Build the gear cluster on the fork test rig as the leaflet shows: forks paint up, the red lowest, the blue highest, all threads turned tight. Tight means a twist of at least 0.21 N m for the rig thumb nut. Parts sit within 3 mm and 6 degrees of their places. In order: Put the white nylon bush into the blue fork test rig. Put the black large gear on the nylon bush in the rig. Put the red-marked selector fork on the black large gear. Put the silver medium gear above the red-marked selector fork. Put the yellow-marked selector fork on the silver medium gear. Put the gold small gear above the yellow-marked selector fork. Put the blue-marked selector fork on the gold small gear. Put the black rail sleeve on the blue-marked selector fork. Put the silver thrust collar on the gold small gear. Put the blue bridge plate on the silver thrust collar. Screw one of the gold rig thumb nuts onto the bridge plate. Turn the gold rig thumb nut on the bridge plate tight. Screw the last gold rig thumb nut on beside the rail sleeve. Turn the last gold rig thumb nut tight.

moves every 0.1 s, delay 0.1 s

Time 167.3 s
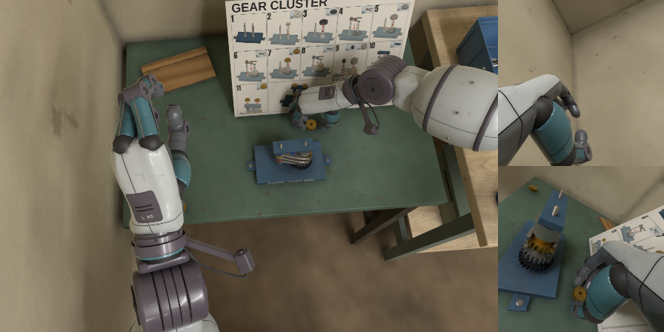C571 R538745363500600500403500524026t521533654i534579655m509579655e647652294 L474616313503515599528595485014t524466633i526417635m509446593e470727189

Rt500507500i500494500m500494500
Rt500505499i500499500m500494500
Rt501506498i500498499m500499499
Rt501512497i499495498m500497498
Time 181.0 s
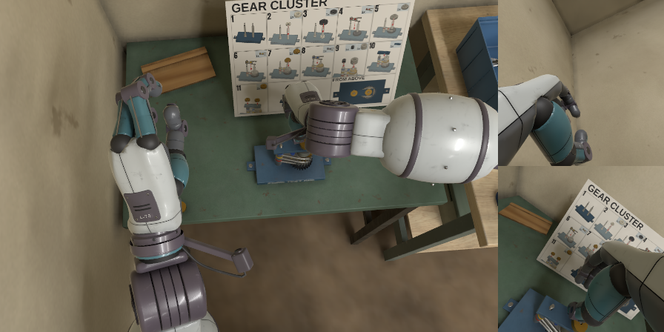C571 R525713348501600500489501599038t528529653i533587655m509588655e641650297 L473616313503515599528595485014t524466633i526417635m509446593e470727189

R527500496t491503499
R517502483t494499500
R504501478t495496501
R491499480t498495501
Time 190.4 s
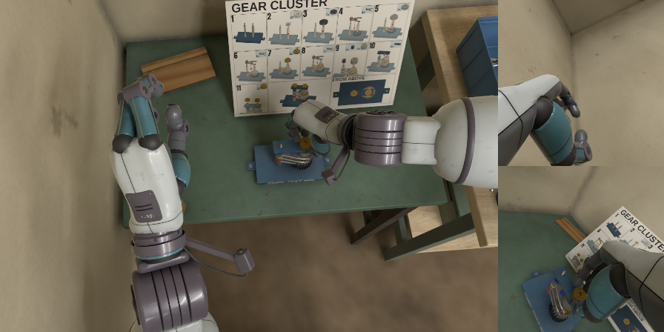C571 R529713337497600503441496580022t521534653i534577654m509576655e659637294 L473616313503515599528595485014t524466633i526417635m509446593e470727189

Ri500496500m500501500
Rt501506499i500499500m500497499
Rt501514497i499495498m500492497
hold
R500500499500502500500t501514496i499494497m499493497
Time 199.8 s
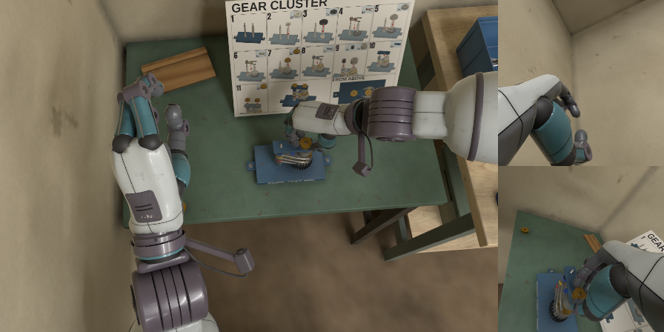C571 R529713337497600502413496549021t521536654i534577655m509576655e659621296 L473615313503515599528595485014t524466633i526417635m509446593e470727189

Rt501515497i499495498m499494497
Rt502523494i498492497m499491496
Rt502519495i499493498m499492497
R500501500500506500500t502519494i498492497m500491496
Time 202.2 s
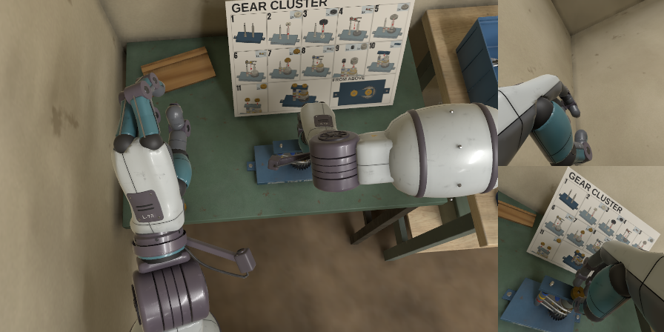C571 R530714337500600503507497600013t520540653i535577654m508569652e642635300 L474615313503515599528595485014t524466633i526417635m509446593e470727189

R497501501500518500500e480505504
R497501501500528500500
R497501501500532499500
R497501501500527499500e470510503
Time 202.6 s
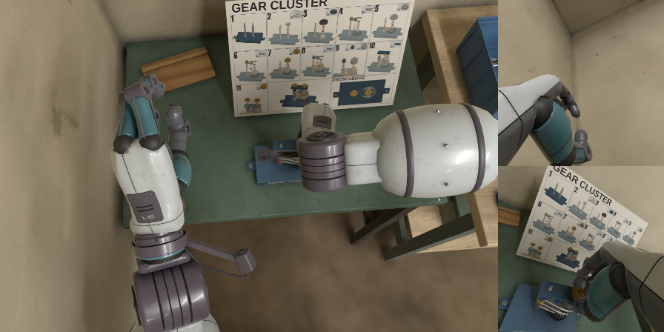C571 R530714337500600503528497596014t518539652i534577654m508570652e636637301 L474615313503515599528595485014t524466633i526417635m509446593e470727189

R498501500500515499500t516524492
Rt510524493m500491497
hold
hold
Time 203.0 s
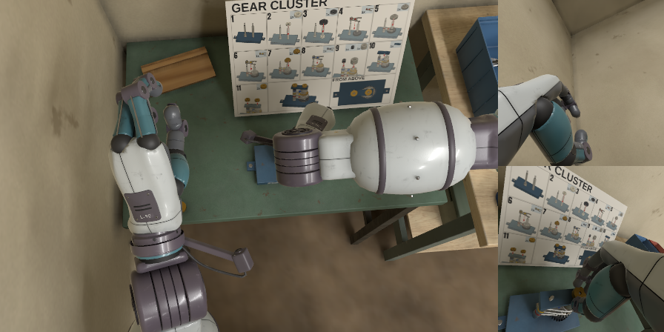C571 R529714337501600503550497587015t522539653i534576654m508573653e628640302 L473616313503515599528595485014t524466633i526417635m509446593e470727189

R500501500500512500500
R500501500500521500500e480503502
R500501500500517499500
R499501500500507499500
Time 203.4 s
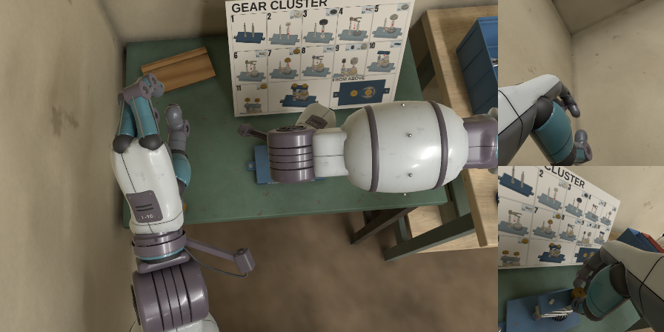C571 R530714337501600502562497579016t522538653i534576654m508573654e625641302 L473616313503515599528595485014t524466633i526417635m509446593e470727189

hold
hold
R499500502t505512497i499492498m500497499e498493501
Rt499500500i500499500m500501500e498489502
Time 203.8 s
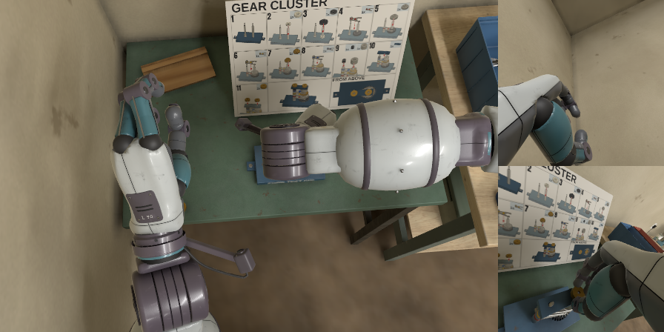C571 R530714336502600502566497575015t522539653i534577654m508571653e623641303 L474615313503515599528595485014t524466633i526417635m509446593e470727189

Rt500499500i500501500
R499500501500497500500m500501500e501492501
R499500501500481501500t501500500i500501500m500502500e515482501
R499500502500464501500t501499500i500501500
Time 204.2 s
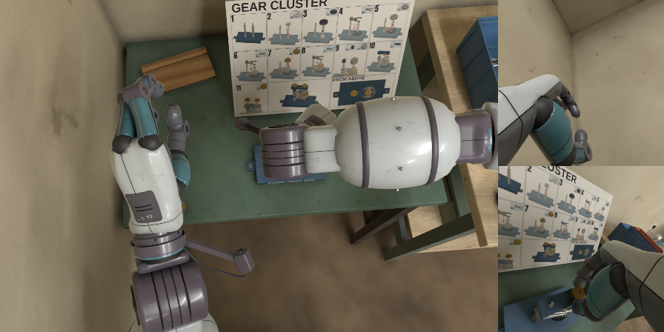C571 R530714337502600502565497576018t521536654i534578655m508572653e622637303 L473616313503515599528595485014t524466633i526417635m509446593e470727189

R500501501499455501500t501496500i500505500m500506500
R501501500499453501500t501494499i500506500m501510500
R501500500500452502500t500496499i499504500m501511500
R500499500500452502500t500499500m501505501e549488488
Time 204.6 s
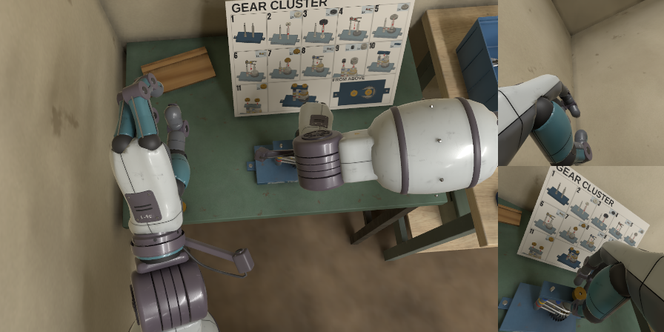C571 R529714337501600503514497599028t522533653i534583655m508579654e637631302 L473616313503515599528595485014t524466633i526417635m509446593e470727189

R501499499500452502500
R500499499499455502500m500498500e536485489
R501500500499471502500m500499500
R500498501500488503500
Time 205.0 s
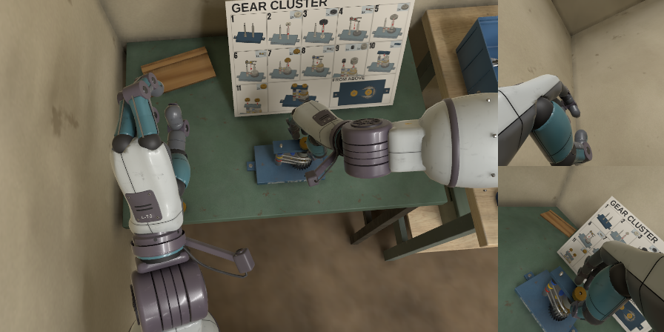C571 R529714337500600503449498586032t522531653i533584655m509584655e653625298 L474615313503515599528595485014t524466633i526417635m509446593e470726189

hold
Ri501498500
R500500500t500503500i501497500m500498500
Rt500506500i500494500m500495500
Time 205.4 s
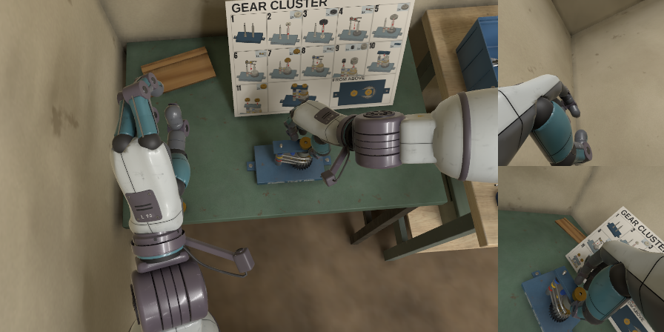C571 R529714337497600503440496580032t522532653i533584655m509584655e656625297 L473616313503515599528595485014t524466633i526417635m509446593e470726189

Ri500494500m500495500
Rt499505500i500494500m500495500
Rt499500500i500494500m500495500
Ri500494500m500495500
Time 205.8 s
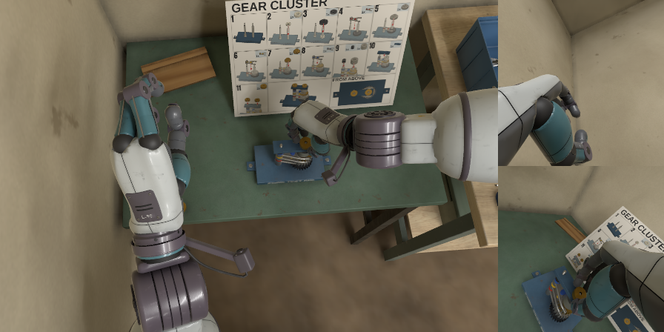C571 R529714337497600503441496580021t522536654i534577655m509579655e656625296 L473616313503515599528595485014t524466633i526417635m509446593e470726189

Rt500507498i499497499m500498499
Rt501518495i498493497m500494497
Rt503528491i498490495m499490495
Rt503529490i498488495m499489494
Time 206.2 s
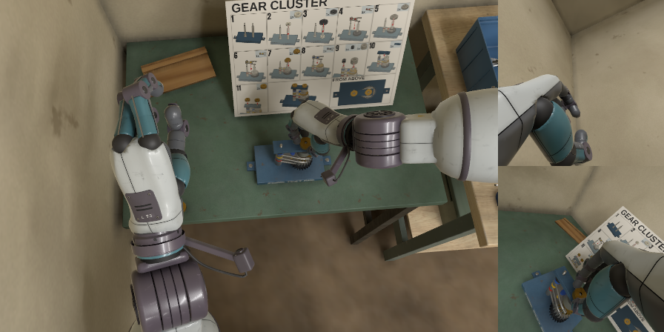C571 R529714337497600503441496580018t522537653i533575655m509576654e656625296 L473616313503515599528595485014t524466633i526417635m509446593e470727189

R500500500500502500500i498487496m499488495
R499499500500513499500t502527491i498487496
R499499500500524499500e484506506
R499500500500530499500i497486495
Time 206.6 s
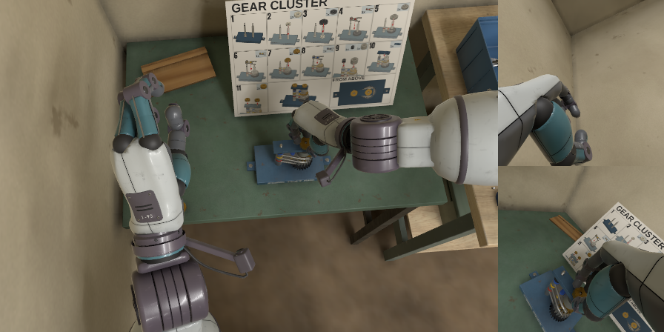C571 R529714337498600503451497587015t521539653i534575655m508576654e655626297 L474615313503515599528595485014t524466633i526417635m509446593e470726189

R499500500500531499500
R500500501500532499500e471508508
R501499501500530499500t510525491i497489496m500487494
R502499500500520499500t513525492
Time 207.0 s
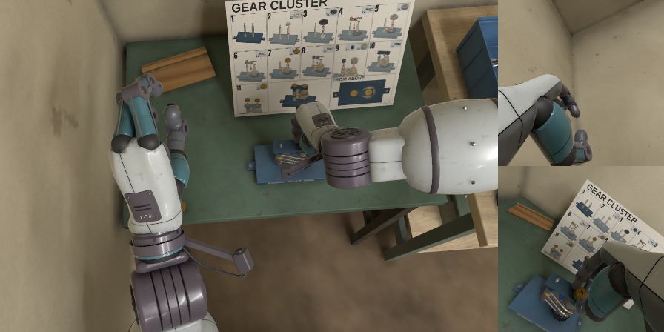C571 R529714337498600503492497600013t513540652i534572654m508577655e646630300 L473616313503515599528595485014t524466633i526417635m509446593e470727189

hold
Rt516525492m499484493
R503500501500501499500t517525491
hold
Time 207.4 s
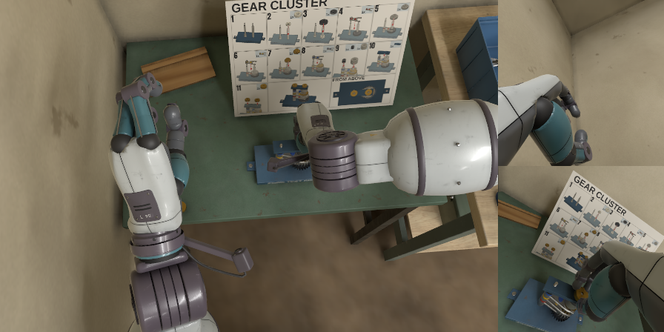C571 R528714337499600503503497600014t513541652i534572654m508578655e641631301 L473616313503515599528595485014t524466633i526417635m509446593e470727189

Rt514520494i498493497m500488495
R503499501t504507499i499497499m500496499
Rt499500500i499500500m500501500
R503499501t499499500i500501500
Rm500501500
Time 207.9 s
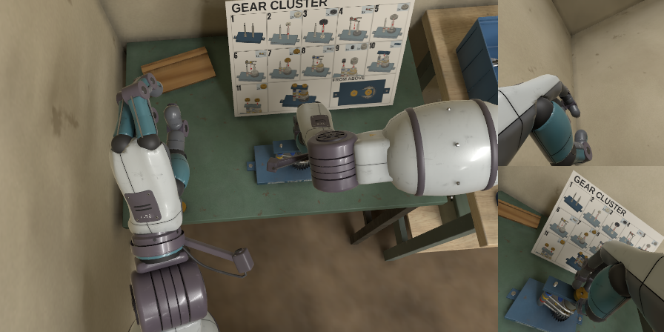C571 R528714337500600503504497600016t513539652i535572654m509579655e640631301 L473616313503515599528595485014t524466633i526417635m509446593e470727189

R503499500t501500500i500501500
R501498499t500498500i499501500m500503500
R498489499500498500500t503493500i499507499m500506500
R493480497500495500500t506492500i498511499m500507499e501486501
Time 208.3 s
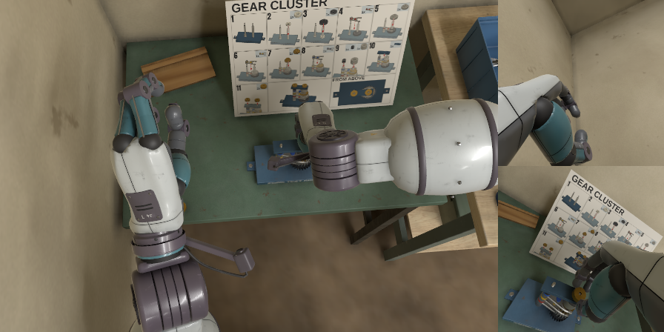C571 R529713337500600503505497600020t512538652i535576655m509581655e641631301 L474616313503515599528595485014t524466633i526417635m509446593e470727189

R479481492500485500500t507494501m500504500e496485502
R464492486499476500500i499504501m500501500e489492503
R456502484499471500500t503499501i500500501e485498504
R454505484499470501500e483499504
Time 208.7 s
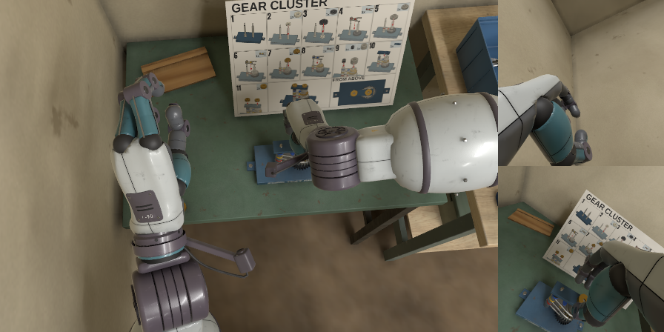C571 R521707334500600503485497599036t519530653i533587654m509587655e639626302 L474616313503515599528595485014t524466633i526417635m509446593e470727189

R454506484499469501500e482499503
R454506484499469501500e479500503
R455506484499469501500e477500503
R455508483499470501500e474500503
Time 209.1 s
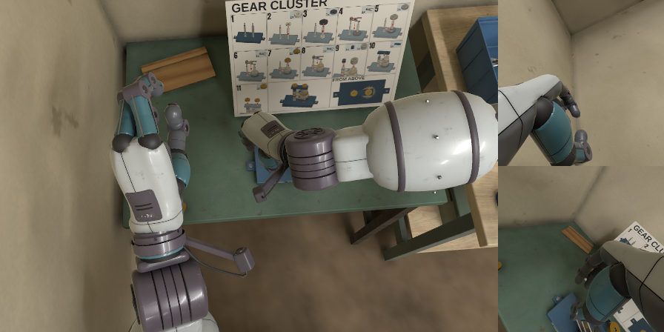C571 R502709327500600501445499583036t521530653i534586655m509586655e630625304 L473615313503515599528595485014t524466633i526417635m509446593e470727189

R455512482499470501500e470500503
R454515481499470501500e466501502
R455523480499470501500e461505501
R456528479499470501500e458508499
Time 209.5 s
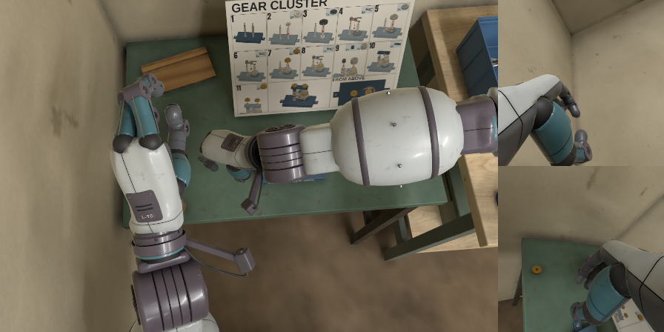C571 R484714320500600500415500552036t521530653i534586655m509586655e617625305 L473616313503515599528595485014t524466633i526417635m509446593e470727189

R460533478500472501500e458514496
R464534479500476502500e461520494
R472529482500481501500
R481521488499487501500
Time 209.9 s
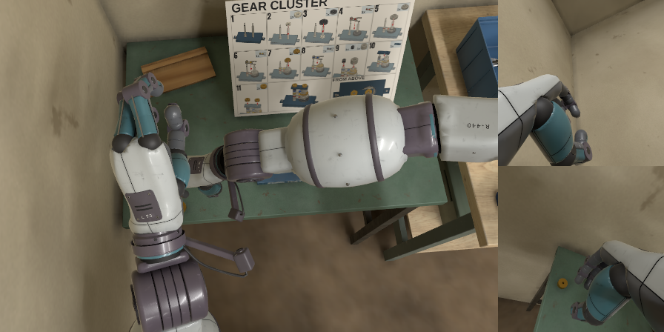C571 R467727311500600500401500515036t521530653i534586655m509586655e599630304 L473615313503515599528595485014t524466633i526417635m509446593e470726189

R490510494500493501500
R497504498500498501500
hold
hold
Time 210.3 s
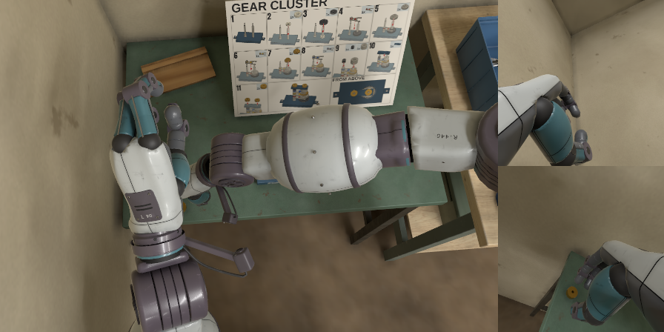C571 R462732308500600500400500503036t521530653i534586655m509586655e593635302 L473615313503515599528595485014t524466633i526417635m509446593e470727189

R496506500
R491511500
R487516499
R487516500e484509496
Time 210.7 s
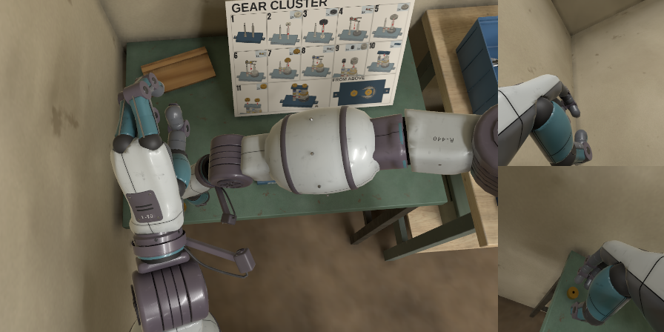C571 R460735307500600499400500503036t521530653i534586655m509586655e592637302 L474616313503515599528595485014t524466633i526417635m509446593e470727189

R490516499
R495515501
R498513500
R500512500
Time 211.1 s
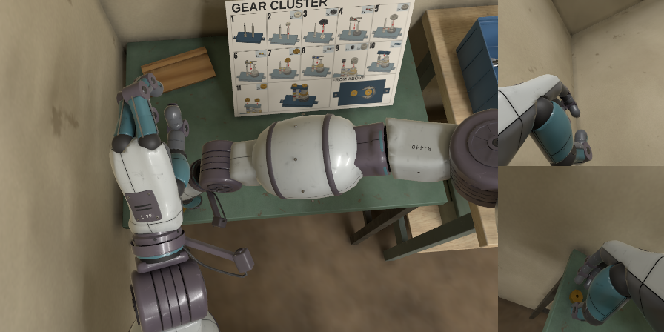C571 R456742307500600499400500503036t521530653i534586655m509586655e586642300 L473616313503515599528595485014t524466633i526417635m509446593e470727189

R500510499
R500507500
R500503501t501501500
hold
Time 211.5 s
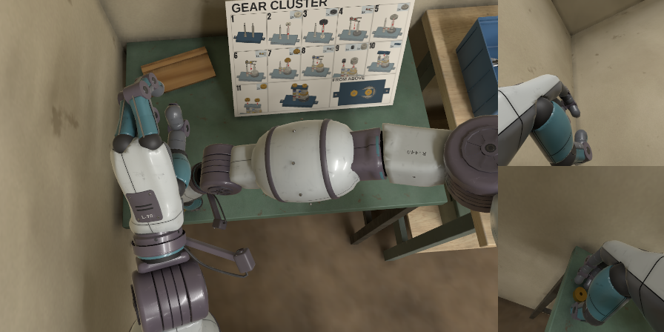C571 R456745307500600499400500503036t521529653i534586655m509586655e586644299 L474615313503515599528595485014t524466633i526417635m509446593e470727189

hold
Rm501499500
Rt500503500i500498500m501498500
Rt500506500i500494500m500495500
Rm500495500
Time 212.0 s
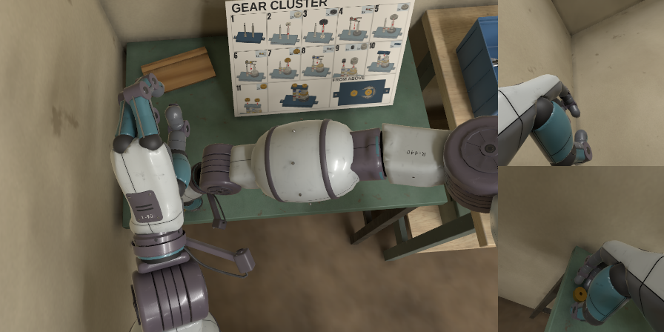C571 R456745307500600499400500503034t521530654i534585655m509585655e586645299 L474616313503515599528595485014t524466633i526417635m509446593e470727189

Rt500507500i500494500m500495500
Rt500507500i500494500m500495500
Rt500508499i500494500m500495500
Rt500509499i500494500m500494500
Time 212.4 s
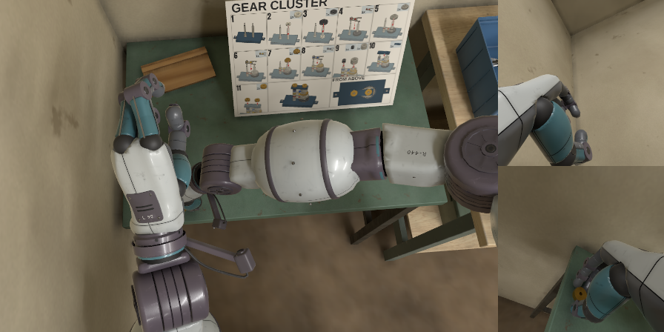C571 R456745307500600499400500503024t521533654i534577655m509578655e586644299 L474616313503515599528595485014t524466633i526417635m509446593e470727189

Rt500509499i500494500m500494500
Rt501507498i500498499m500498499
Rt501514496i499496498m499496497
Rt502521494i498493497m499494496
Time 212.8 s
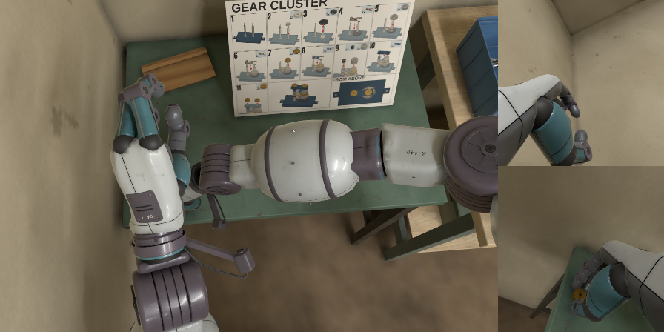C571 R456745307500600499400500503020t521534654i534573655m509576655e585644299 L474616313503515599528595485014t524466633i526417635m509446593e470727189

Rt502521494i498492497m499492496
Ri498491497
R500500500
R500497500
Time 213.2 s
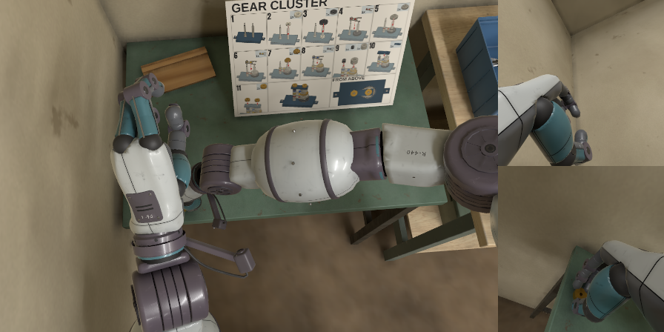C571 R456745307500600499400500503017t521537653i533573655m509576654e586644299 L474616313503515599528595485014t524466633i526417635m509446593e470727189

R500493500m500491497
R500489501t502514497i499494498m500494498
R500489500
R500490499
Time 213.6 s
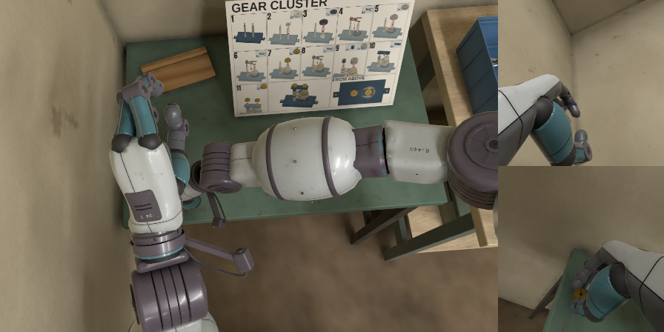C571 R456742308499600500400499503018t521537653i533573655m509576655e587643300 L473615313503515599528595485014t524466633i526417635m509446593e470727189

R500493499e500493501
R500495500e499493501
R500497500
hold
